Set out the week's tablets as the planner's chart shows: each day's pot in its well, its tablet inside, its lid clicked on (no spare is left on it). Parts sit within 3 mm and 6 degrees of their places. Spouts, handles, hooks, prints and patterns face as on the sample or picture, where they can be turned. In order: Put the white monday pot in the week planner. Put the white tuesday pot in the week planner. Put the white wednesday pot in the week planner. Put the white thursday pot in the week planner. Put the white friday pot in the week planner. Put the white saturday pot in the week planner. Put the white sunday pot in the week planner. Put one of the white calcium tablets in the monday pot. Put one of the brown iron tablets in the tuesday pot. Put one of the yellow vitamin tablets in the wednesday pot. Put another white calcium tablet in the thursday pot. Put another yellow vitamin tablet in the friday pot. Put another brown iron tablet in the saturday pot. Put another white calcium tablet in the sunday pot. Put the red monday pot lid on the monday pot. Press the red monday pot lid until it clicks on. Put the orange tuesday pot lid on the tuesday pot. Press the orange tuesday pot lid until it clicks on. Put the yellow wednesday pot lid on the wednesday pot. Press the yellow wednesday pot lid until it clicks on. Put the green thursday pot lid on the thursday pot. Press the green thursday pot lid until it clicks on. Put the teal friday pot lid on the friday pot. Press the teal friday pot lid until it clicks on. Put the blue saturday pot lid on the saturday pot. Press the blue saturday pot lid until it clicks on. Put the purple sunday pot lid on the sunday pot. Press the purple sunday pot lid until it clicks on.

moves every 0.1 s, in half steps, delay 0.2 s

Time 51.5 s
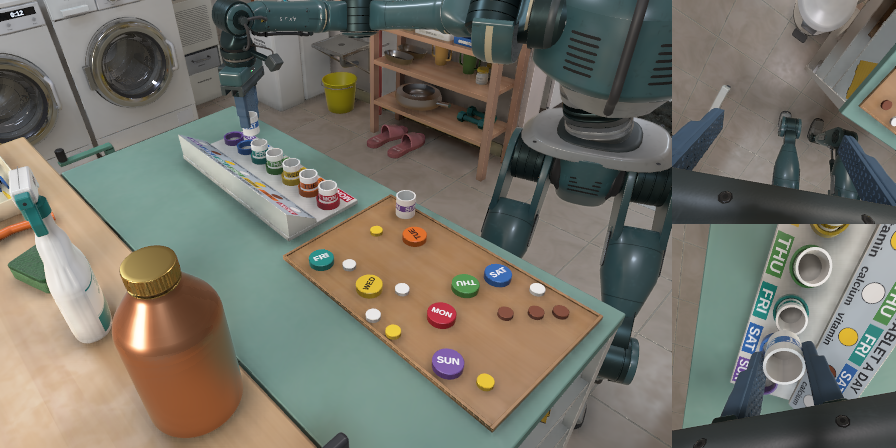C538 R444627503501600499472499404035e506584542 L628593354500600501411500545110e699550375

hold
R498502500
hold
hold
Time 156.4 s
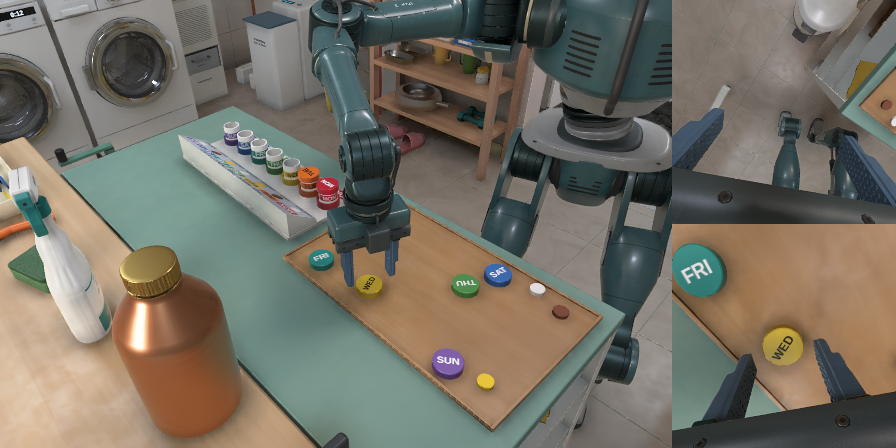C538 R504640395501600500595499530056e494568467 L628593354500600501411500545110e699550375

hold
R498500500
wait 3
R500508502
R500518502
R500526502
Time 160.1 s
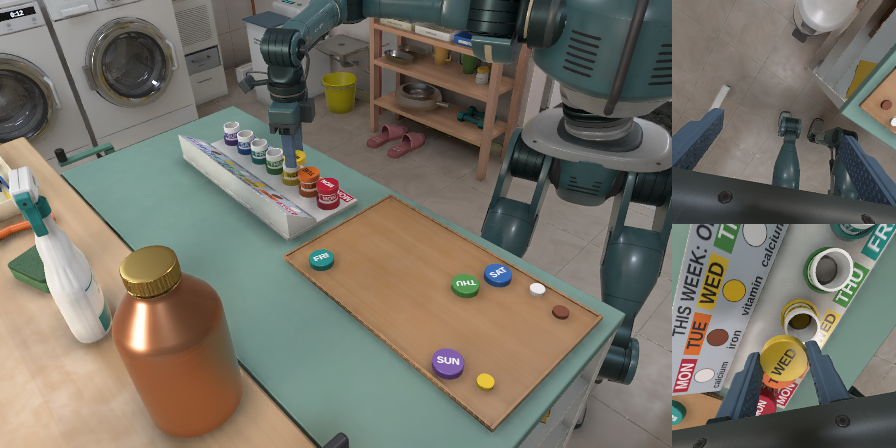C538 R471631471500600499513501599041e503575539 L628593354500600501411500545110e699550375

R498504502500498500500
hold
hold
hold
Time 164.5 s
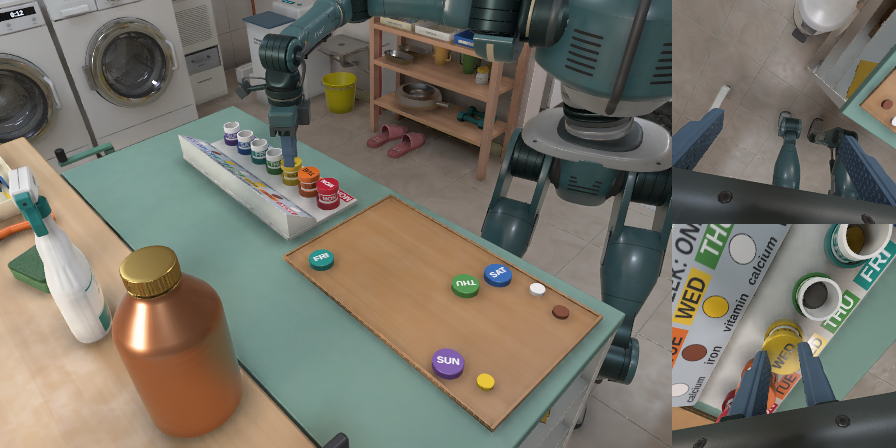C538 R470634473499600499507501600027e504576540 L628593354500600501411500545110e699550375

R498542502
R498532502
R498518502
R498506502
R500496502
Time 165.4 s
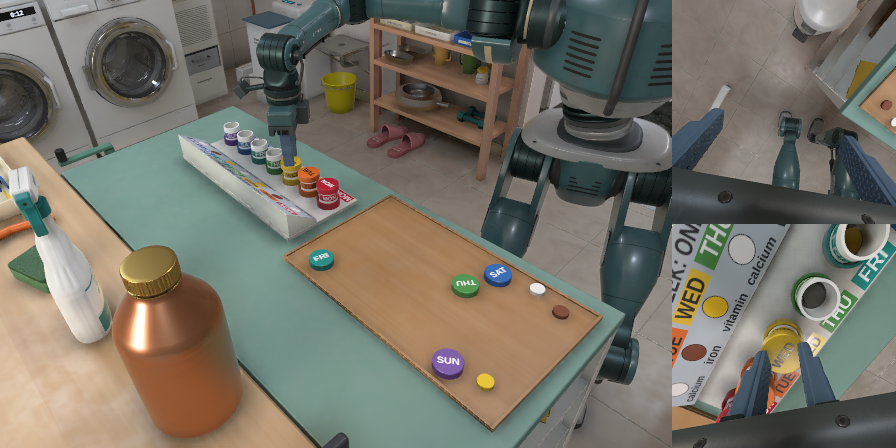C538 R470634474501600500507500600027e504576540 L628593354500600501411500545110e699550375

hold
hold
hold
R500502500
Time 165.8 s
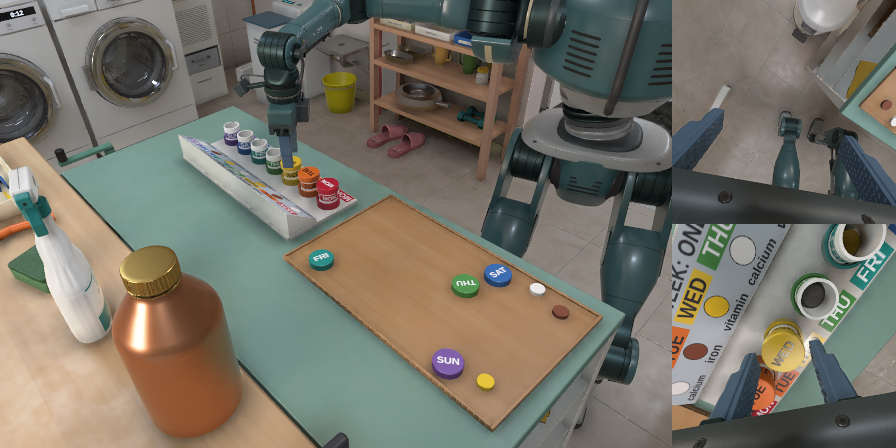C538 R470633474500600500507500600048e504576540 L628593354500600501411500545110e699550375

R500512500
R500520500
R500518500
R500510500
R500504500
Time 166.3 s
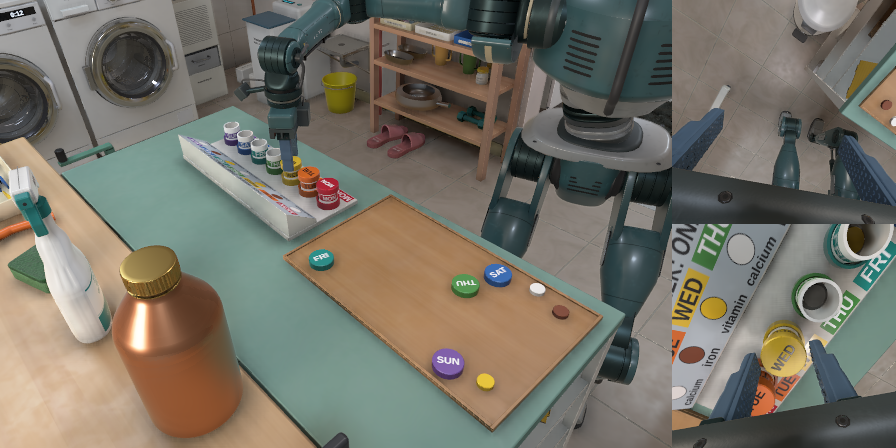C538 R470636474500600500507500600048e504575540 L628593354500600501411500545110e699550375

hold
R500500500500500500491
hold
hold
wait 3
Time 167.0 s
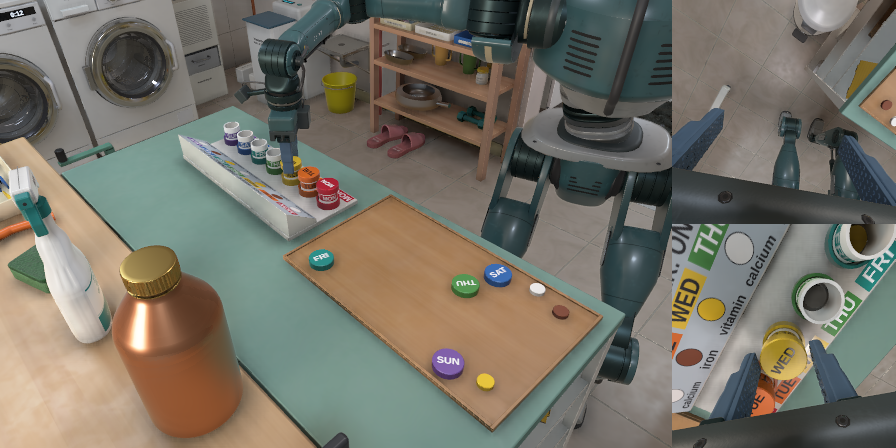C538 R469636474500600500507500600048e503575539 L628593354500600501411500545110e699550375

hold
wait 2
R500496500
R500492500
R500490500
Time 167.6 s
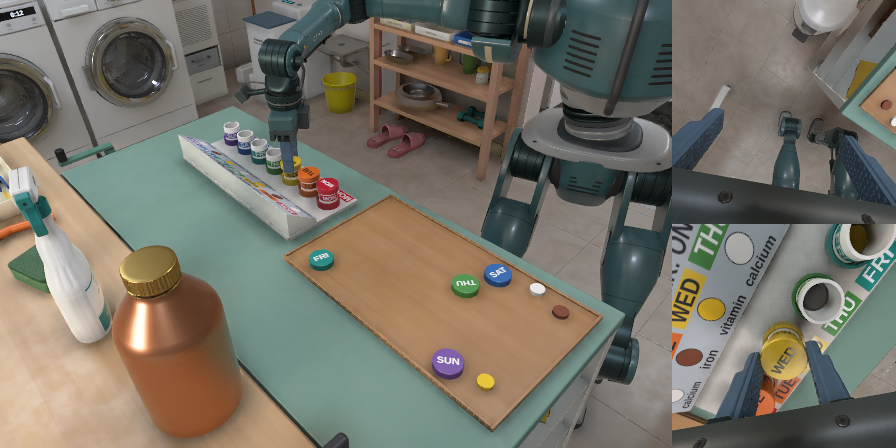C538 R469636474500600500507500600041e503575539 L628593354500600501411500545110e699550375

R500490500
hold
hold
hold
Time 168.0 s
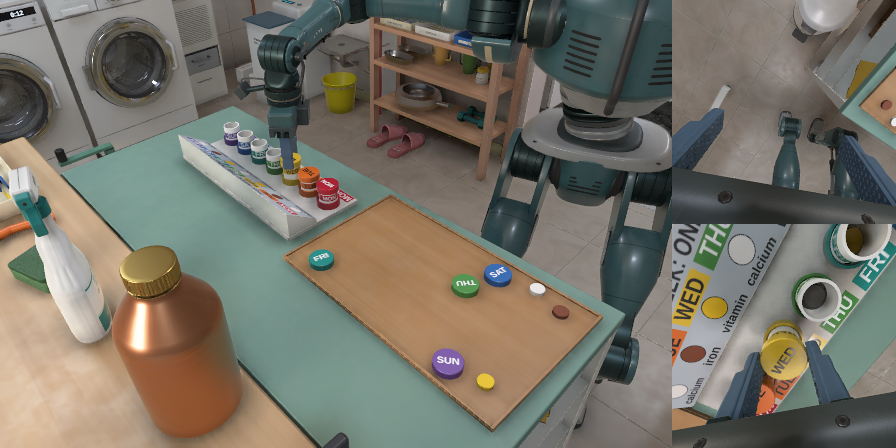C538 R469634473500600500507500600041e504575540 L628593354500600501411500545110e699550375

R500506500
R500512500
R500512500
R500508500500500500506
R500504500
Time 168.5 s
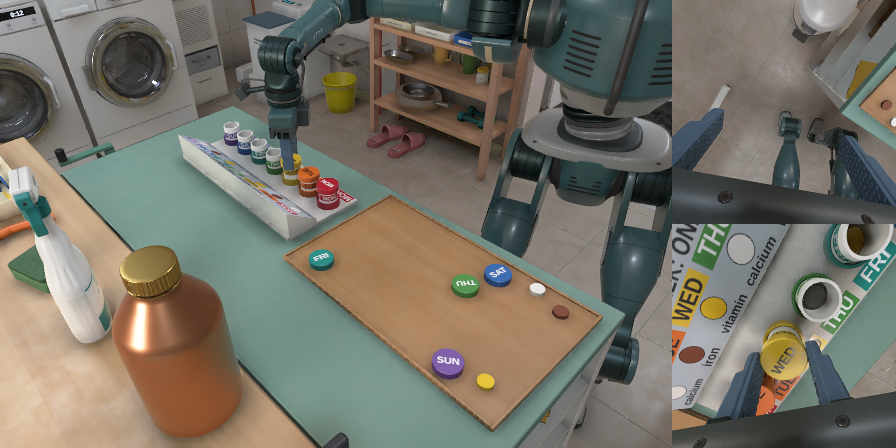C538 R470636474500600500507500600041e503575539 L628593354500600501411500545110e699550375

hold
hold
hold
R500494500
R500486500
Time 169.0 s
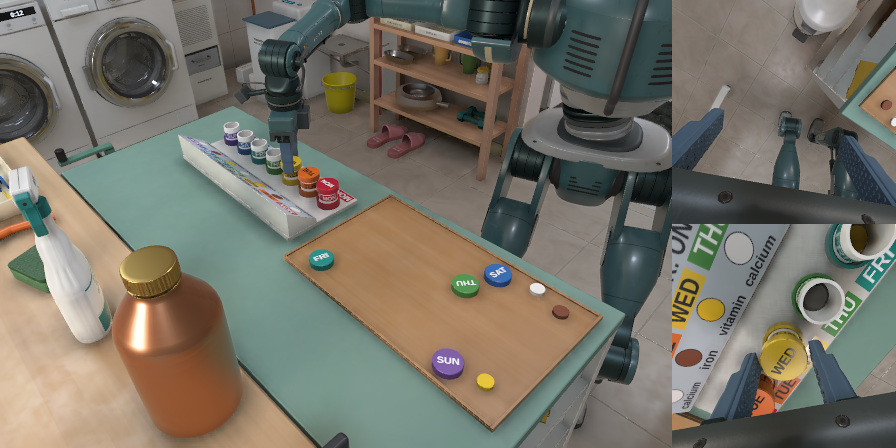C538 R469637474500600500507500600047e503575539 L628593354500600501411500545110e699550375

R504476497
R510472488498500500509
R528474468e494504489
R549480446e483500473
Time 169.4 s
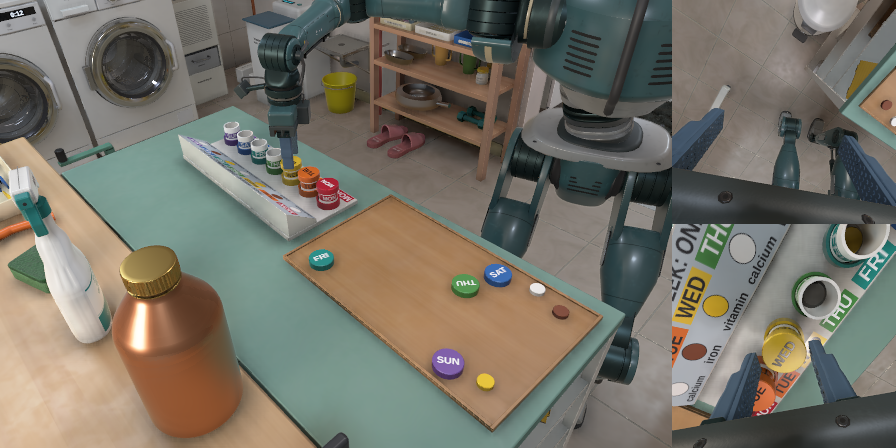C538 R470633473500600500507500600047e504575540 L628593354500600501411500545110e699550375

R570488421
R586496406500502498500
R594500396
R596500394
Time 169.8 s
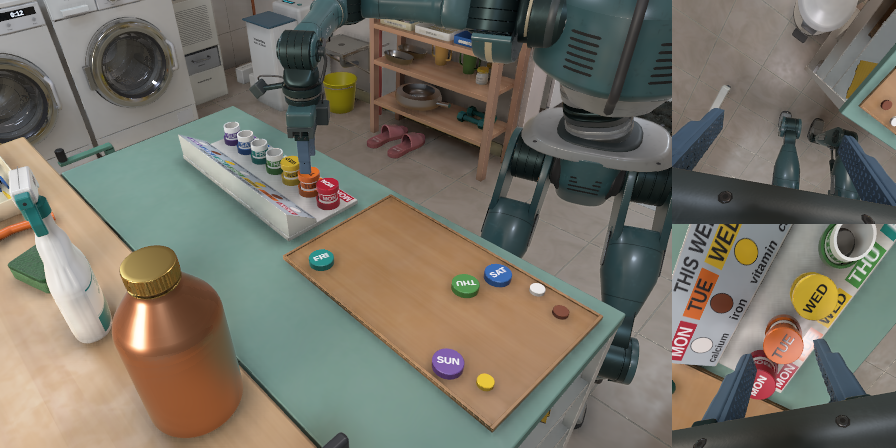C538 R481629460500600500507500600056e500574534 L628593354500600501411500545110e699549375

R596500394
R596502396498502498500
R598504396e482474375
R598508396e493472367
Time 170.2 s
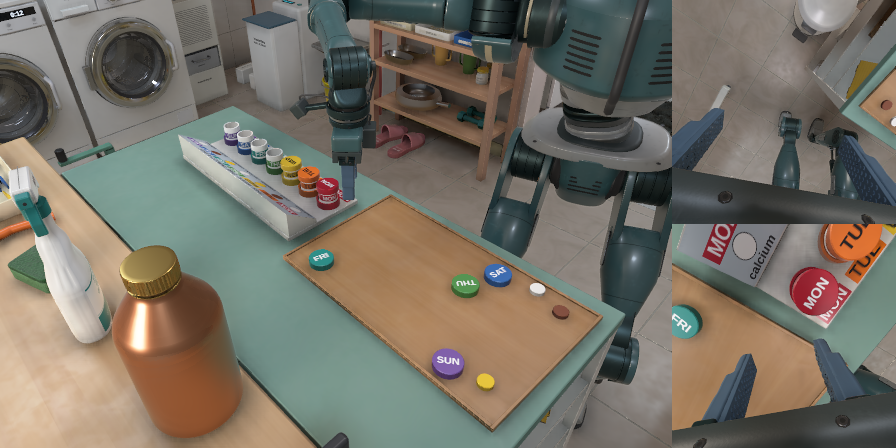C538 R501629438500600500508500600056e492569515 L628593354500600501411500545110e699549375

R596514394500502500500
R596524396500502498500
R594530398
R591530403498502498500
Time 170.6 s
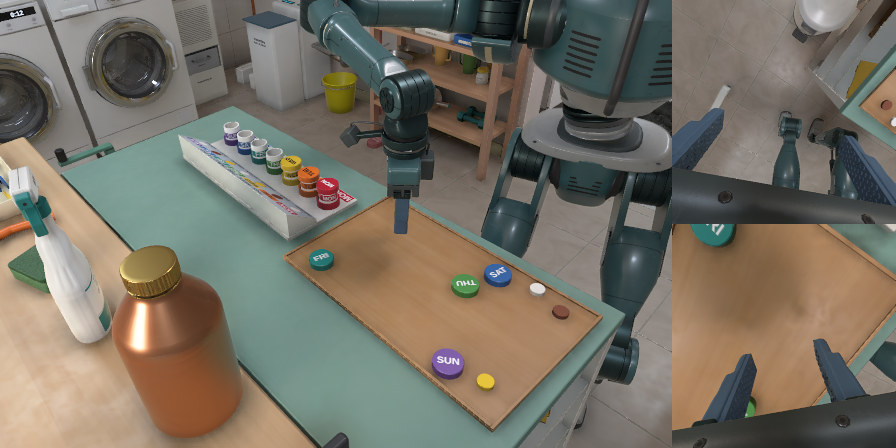C538 R521631416499600501510499599056e490564486 L628593354500600501411500545110e699550375

R576528418
R557526438e537508426
R532520463
R513514483
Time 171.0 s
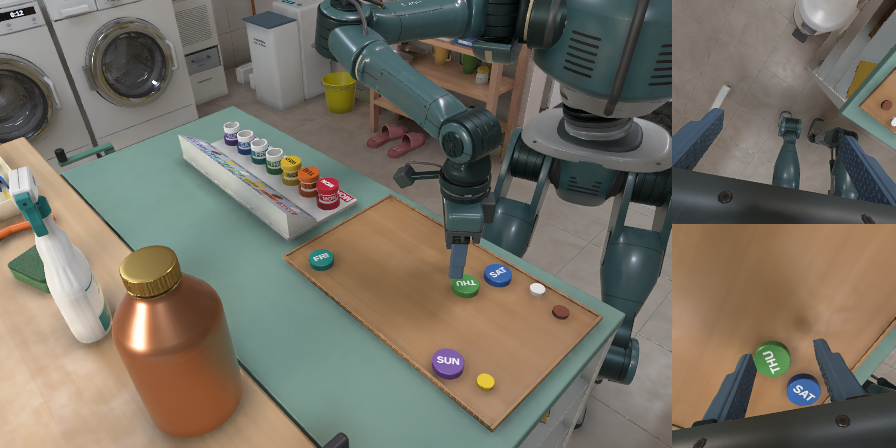C538 R538637398500600501511499599056e498566460 L628593354500600501411500545110e699550375

R501508496
hold
hold
R500500500
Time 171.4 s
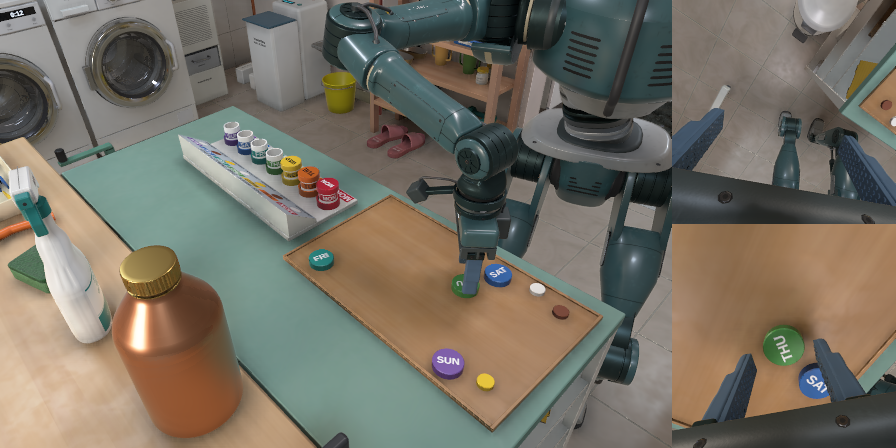C538 R541640394500600500511500599056e501567454 L628593354500600501411500545110e699550375

hold
R500508500
R500516500500502498500
R500524500
R498524498
R500518498
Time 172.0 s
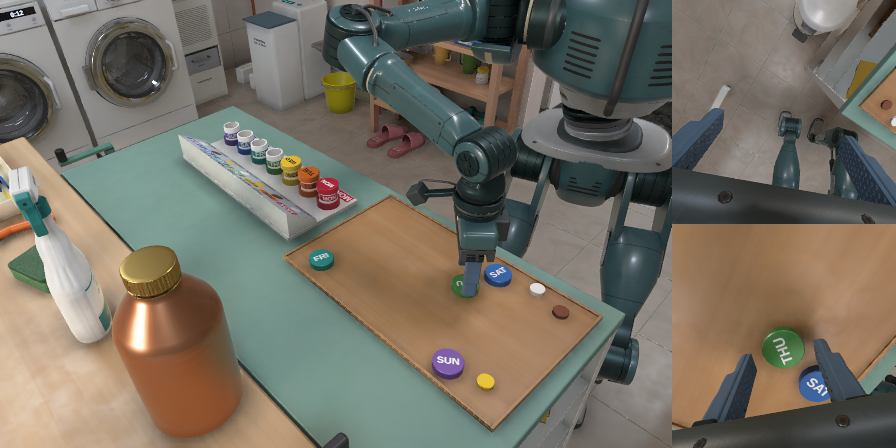C538 R541642394500600500511500599056e501568454 L628593354500600501411500545110e699550375

R500510500
R500504500
hold
R500500500500500500483
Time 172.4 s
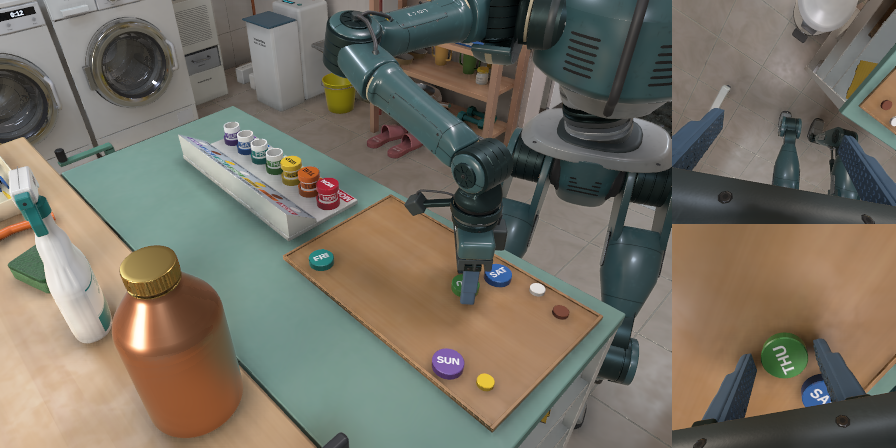C538 R541645394501600500512500599056e501570453 L628593354500600501411500545110e699550375

hold
R500502500
hold
hold
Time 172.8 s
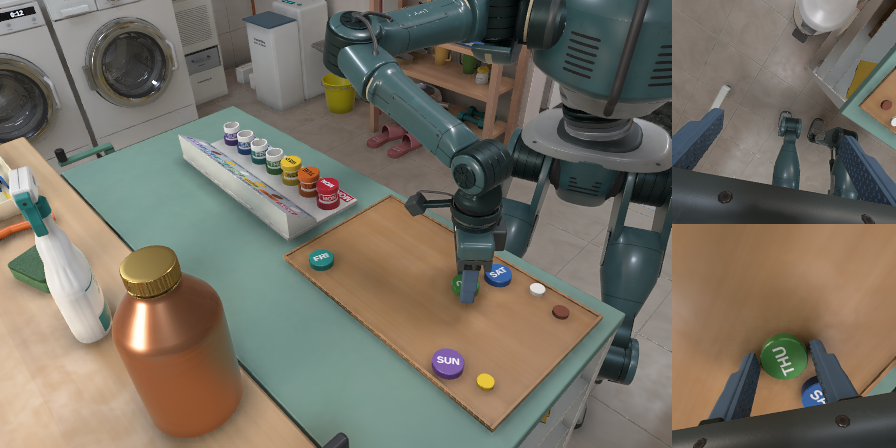C538 R541646394501600500512500599044e501570453 L628593354500600501411500545110e699550375

hold
R496490503
R491476508500502500500
R476458525500508500500
R456446547500514502500
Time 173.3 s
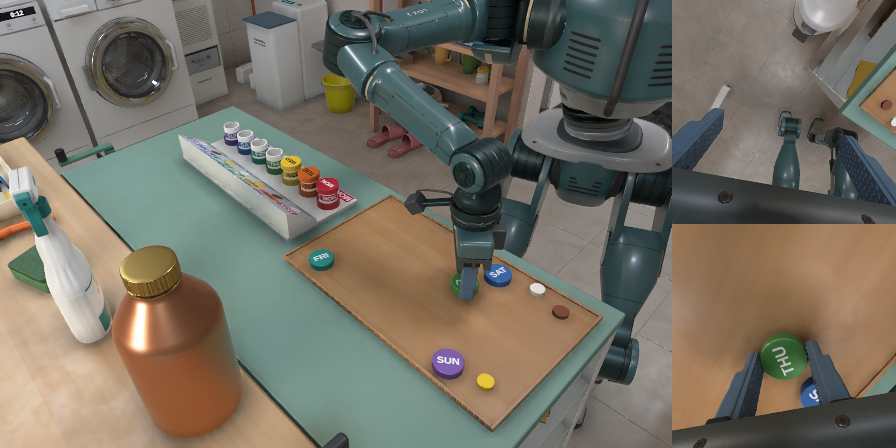C538 R540644394501600500512500599042e501570454 L628593354500600501411500545110e699550375

R432442570500520502500
R415444590500526500500e458472620
R405456600502530500500
R404470604502530502500
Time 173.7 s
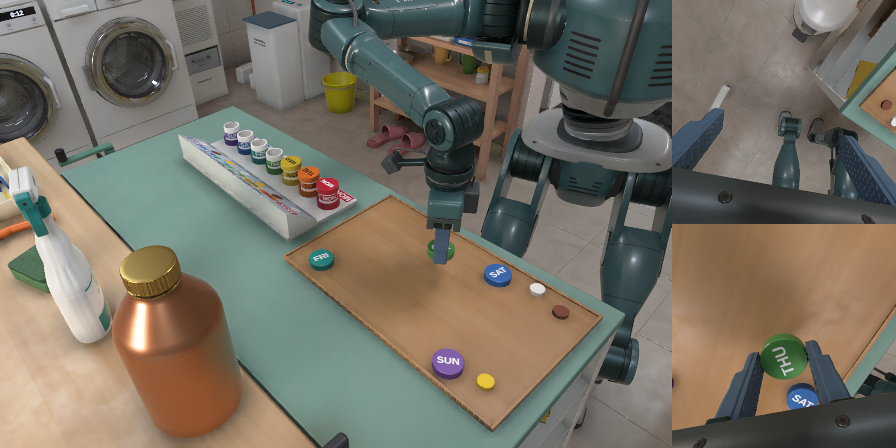C538 R530633406500600500523500597042e495565466 L628593354500600501411500545110e699550375

R402488604502530502500
R402496606502530502500
R402500606502530502500
R404500606500530502500
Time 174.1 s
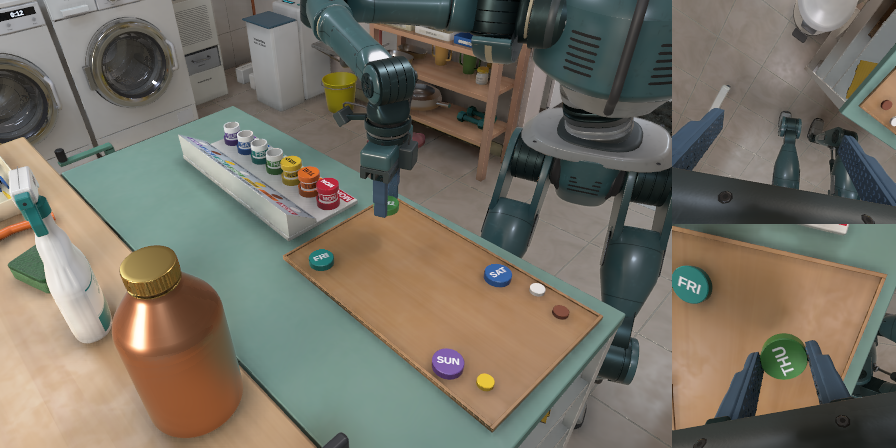C538 R510628428500600500544500590042e489564495 L628593354500600501411500545110e699550375

R402502604500530502500
R402502606502530500500
R404500606502530500500
R406500604502530502500e540524570
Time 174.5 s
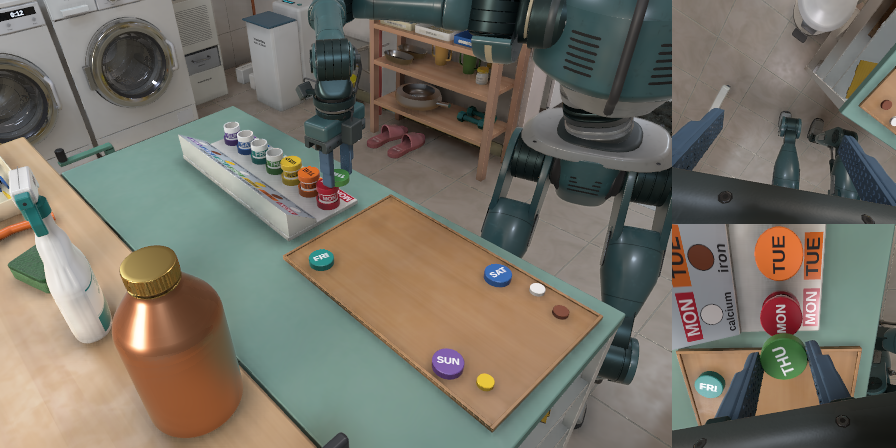C538 R491628450500600499562500578042e494571522 L628593354500600501411500545110e699550375

R406502604502530502500e535524556
R409506599500528502500e531518545
R423510586500524502500e524516532
R441512566500518502500
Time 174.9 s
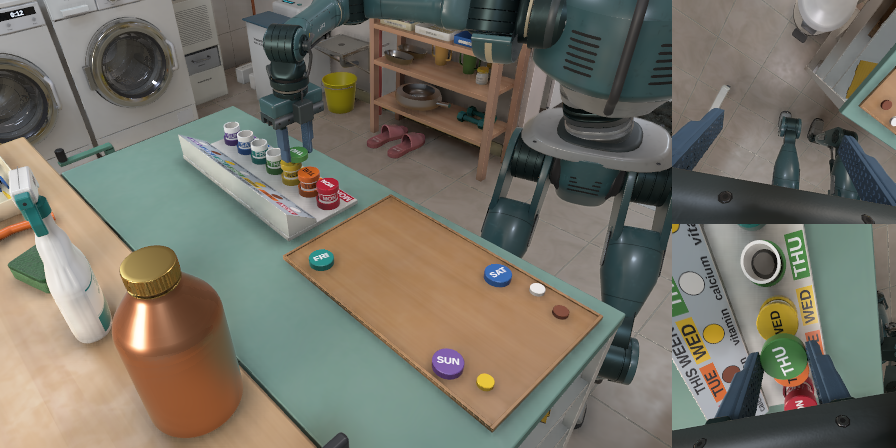C538 R471629472501600500578500563042e502576538 L628593354500600501411500545110e699550375

R463512540502512500500
R481510520502506500500
R493506505
hold
